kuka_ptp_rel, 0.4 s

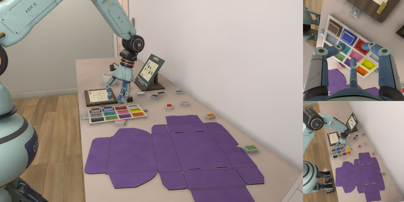R joints -23 37 97 4 56 21, 384 207 60, -32 -1 -95, 95 -1 -32, 46, tips 0 -31 146, 27 16 146, -26 15 147. Torso joints 278. Base. Camera 242 -783 418, 27 90 -35, 96 -29 0

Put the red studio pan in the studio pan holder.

PTP_REL {A1 3.62, A2 3.85, A3 -11.62, A4 -3.34, A5 0.47, A6 -4.58}
GRIP(45.1)
